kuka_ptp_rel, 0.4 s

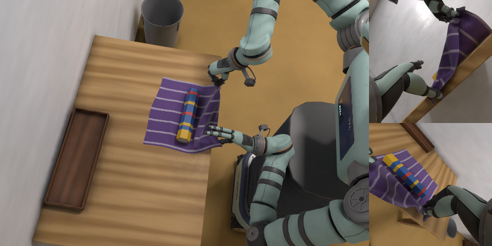R joints 113 65 -98 131 -139 84 -104, 462 -131 849, -18 1 -98, 98 -7 -18, 0, tips 13 34 105, 19 43 106, 3 38 105. L joints 49 25 -86 117 -8 -135 138, 437 29 768, 81 7 -58, -58 -5 -82, 81, tips 15 -17 108, 22 -120 83, 3 -123 91. Torso joints 142. Base. Camera 567 430 1762, -2 -40 -91, -98 -15 9

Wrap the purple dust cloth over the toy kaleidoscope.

L: PTP_REL {A1 0.81, A2 0.34, A3 0.34, A4 1.73, A5 1.51, A6 -1.37, A7 -0.34}
L: SET_thumb({thumb_x 0.9, thumb_y -0.2, thumb_z 0.0})
